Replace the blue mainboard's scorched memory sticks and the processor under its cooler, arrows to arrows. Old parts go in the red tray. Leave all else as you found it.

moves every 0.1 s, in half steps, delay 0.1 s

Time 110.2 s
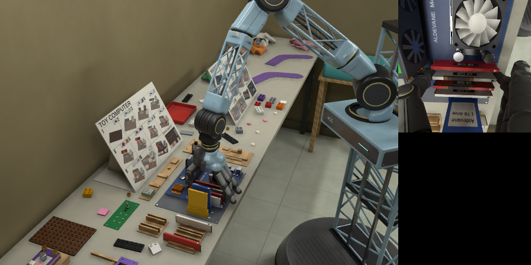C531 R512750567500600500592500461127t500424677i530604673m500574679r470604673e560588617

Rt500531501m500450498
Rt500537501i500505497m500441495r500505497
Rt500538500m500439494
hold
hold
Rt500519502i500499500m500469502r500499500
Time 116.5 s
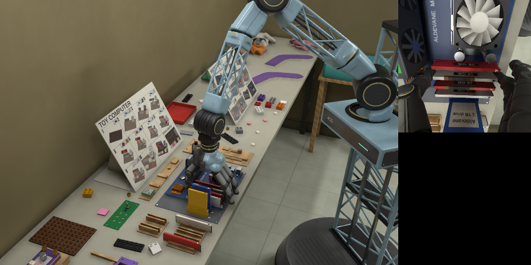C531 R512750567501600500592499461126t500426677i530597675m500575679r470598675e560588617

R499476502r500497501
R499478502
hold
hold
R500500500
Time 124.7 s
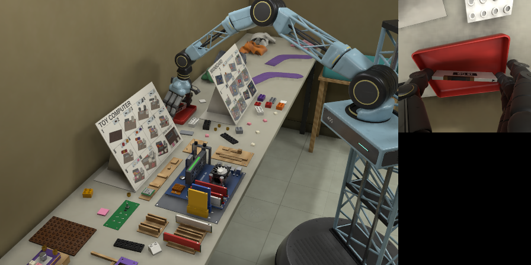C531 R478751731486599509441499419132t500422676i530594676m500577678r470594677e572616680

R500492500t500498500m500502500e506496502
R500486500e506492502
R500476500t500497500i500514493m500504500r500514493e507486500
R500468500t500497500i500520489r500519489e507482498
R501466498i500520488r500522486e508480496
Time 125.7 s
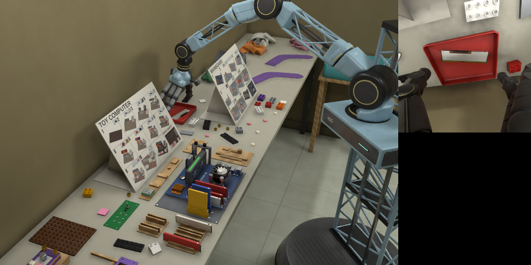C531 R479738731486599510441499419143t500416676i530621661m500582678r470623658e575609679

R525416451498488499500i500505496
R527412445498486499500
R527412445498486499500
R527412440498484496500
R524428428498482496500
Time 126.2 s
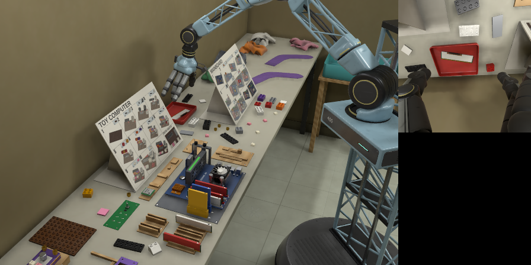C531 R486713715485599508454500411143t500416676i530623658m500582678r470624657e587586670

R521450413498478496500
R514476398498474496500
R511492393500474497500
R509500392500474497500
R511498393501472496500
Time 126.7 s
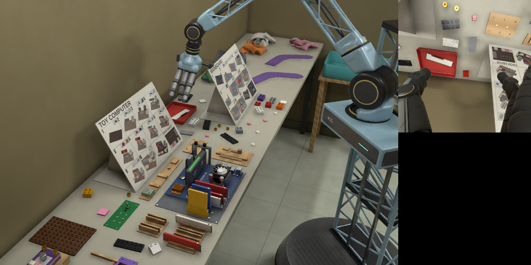C531 R490707689486599505475501403143t500416676i530624658m500582678r470624657e592574660

R511498393501472496500
R509500392498474496500
R512500394498474496500
R512500394500474497500
R511500393500474497500
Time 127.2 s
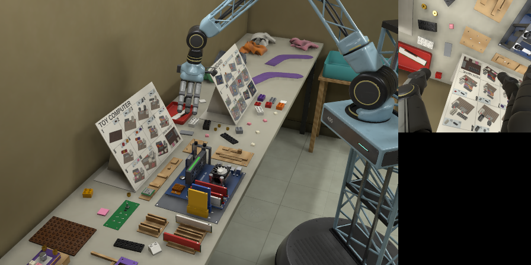C531 R493707660488599502500503400143t500416676i530624658m500582678r470624657e593568650

R509500392501472496500
R511498393501472496500
R511500393500474497500
R511500393500474497500
R510500394500474497500
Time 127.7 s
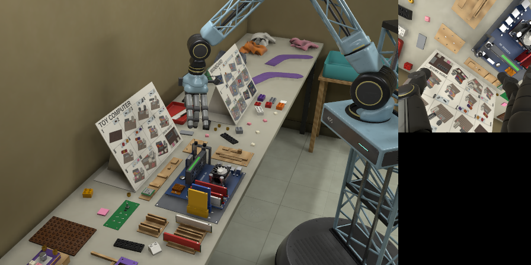C531 R496707630490600501526503403143t500416676i530624658m500582678r470624657e591564640

R511500393500472497500
R511498393500472497500
R511498393501474496500e484502475
R511500393501474496500e481506476
R511502393500474497500e480506470
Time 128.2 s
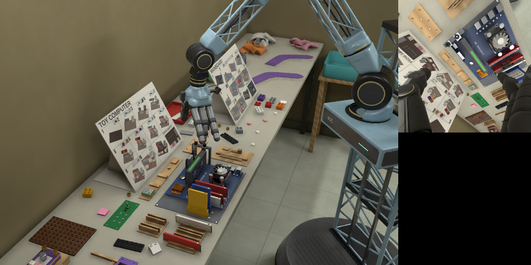C531 R499707601494600500550503413143t500416676i530624658m500582678r470624657e587564631

R511500393500472497500e481506466
R511498393500472497500
R510500394500474497500
R511500393500474497500
R511500393500474497500
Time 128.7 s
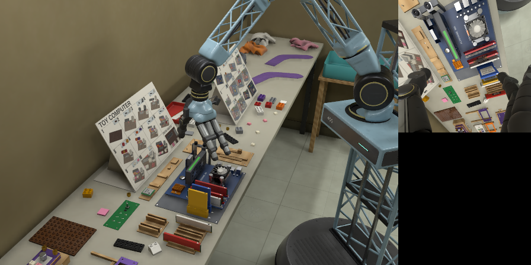C531 R501707575496600499568502427143t500416676i530624658m500582678r470624657e583566623

R511500393500474497500
R508506393500474497500
R504528402500474497500
R496550412501478498500
R491572428501482498500
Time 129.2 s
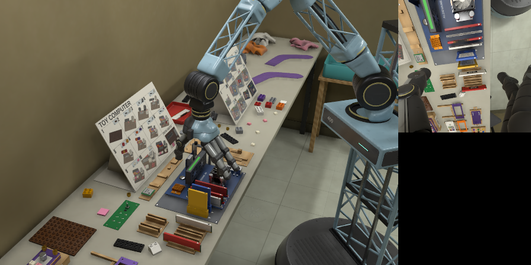C531 R503712545499600499585500447143t500416676i530624658m500582678r470624657e571574609

R489586439500486500500
R487590445500486500500
R487590445500486500500
R487582448500488500500
R490572457499490502500
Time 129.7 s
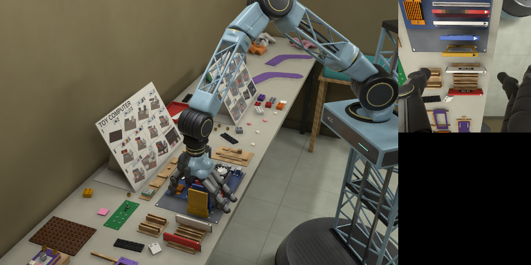C531 R500734530501600500591499458143t500416676i530624658m500582678r470624657e558589599

R494550475
R498530493
R499510502
hold
hold
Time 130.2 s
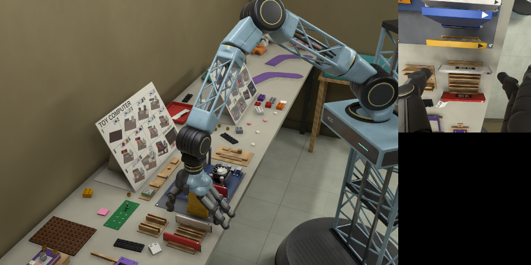C531 R499744526500600500592500461143t500416676i530624658m500582678r470624657e553598593

R500516500503500500500
R501532498
R502538497504500498500
R501532498
R501518498
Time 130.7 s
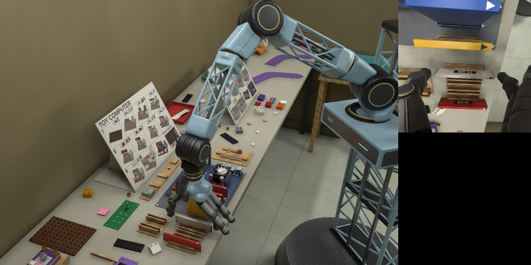C531 R499750525501600502592500461143t500416676i530624658m500582678r470624657e551601591

R500506500
hold
hold
Rt500501500i500501499m500499500
R500498500t500505500m500495500
Rt500508500m500492500
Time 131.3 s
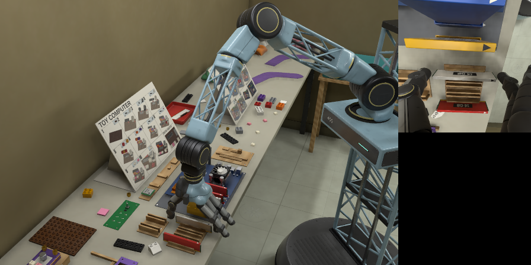C531 R499751525501600502592500461141t500417676i530623658m500581678r470624657e550603590

R500500500t500510500m500490500
Rt500501500m500497501r500500501
Rt500503501i500499501m500492502r500495504
Rt500507502i500494505m500485503r500493506
Ri500491507r500490508
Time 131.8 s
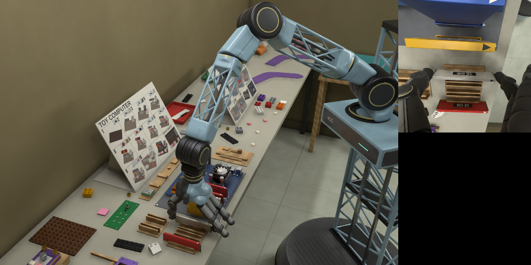C531 R499751525501600502592500461129t500422676i530621661m500574679r470617663e550603590

R500498500t500511502i500491507m500484502r500494505
R500494500i500492506r500496503
R500488500i500492505r500498501
R500480500i500494504r500498501
R500476500i500495503r500498501
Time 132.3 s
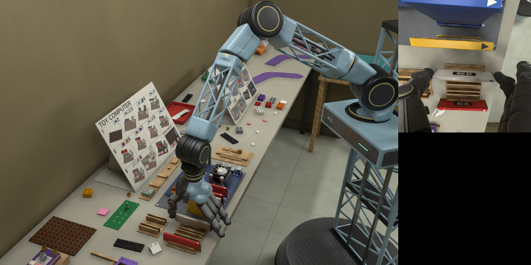C531 R499749525501600502592500461128t500423677i530607670m500574679r470609670e551601590

R500470503i500495503r500495503e508486513
R505448516t500509500m500489500r500494503e518466526
R510422530t500507499i500497502m500493499r500495503e529446537
R511424531t500494498i500521484m500512498r500520485
R507462518t500494498m500514498
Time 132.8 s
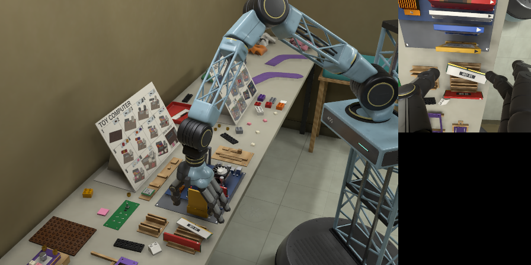C531 R500735529500600502592501461097t500435678i530604673m500555680r470604672e555593595

Rt500494498m500512498
hold
Rt500498500
Rt500499500
R500504497500502500500t500500501
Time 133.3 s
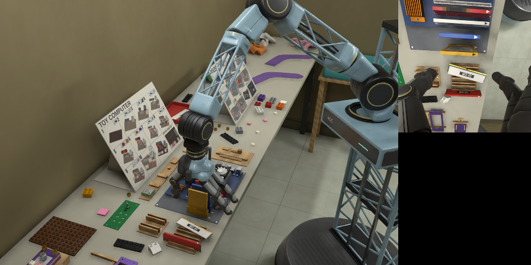C531 R501733531501600502592500461119t500428676i530624657m500570678r470624657e557590598

R499518484498512499500t500497500m500503500
R496534469497522500500t500494500m500507500
R494550455497532500500t500491500m500509500
R495556451496534499500t500491500m500509500
R496546469497522500500
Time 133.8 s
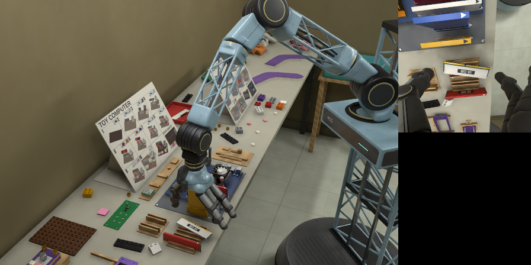C531 R500743521502600500581498442137t500419676i530624657m500579678r470624657e553597590

R499532492
R500514500
hold
hold
hold
R500512500
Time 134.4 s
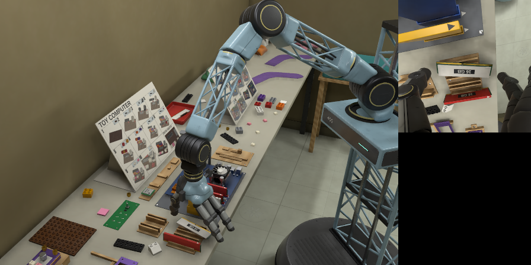C531 R499747520501600499580498439143t500416676i530624657m500582678r470624657e552600588

R500524500
R502530501
R502526501
R500516500
hold
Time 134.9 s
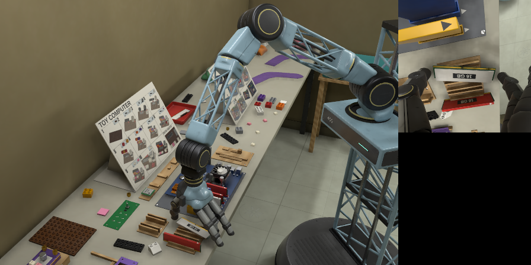C531 R499753520502600499580498439143t500416676i530624657m500582678r470624657e550603586

hold
hold
R500498500t500503500m500498500
Rt500507500m500494500
Rm500491500
Rt500507500m500495500
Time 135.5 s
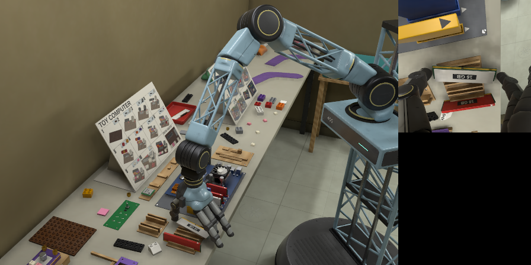C531 R499753520501600499580498439133t500421676i530624657m500577678r470624657e550604586

Rt500499500m500499500
Rt500500501i500498502m500494502r500498501
Rt500503502i500495505m500488503r500493506
Rt500505502i500493506m500489502r500492506
Rt500508501i500492506m500490501r500492506
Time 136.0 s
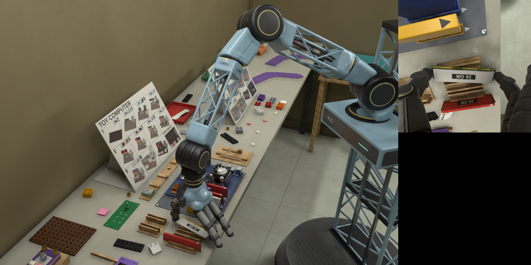C531 R499753520501600499580498439129t500421677i530620661m500573679r470619662e550604586

R502498501i500492506r500492506
R502494501i500492506r500492505
R500488500i500492505m500490501r500492505
R498482499i500492505m500489501r500492505
R500480500i500492505r500492505
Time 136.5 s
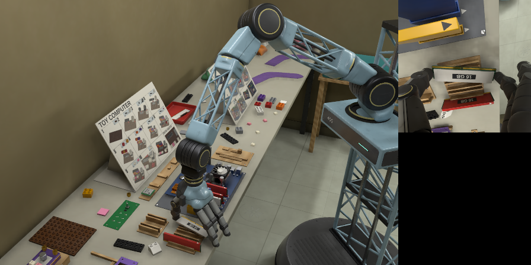C531 R499751520501600499580498439129t500422676i530607670m500574678r470606670e551602587

R500478500i500492505r500492504
R500476500i500492504r500492504
R500478500i500495502r500493503
R500482500i500497501
R500490500i500497501
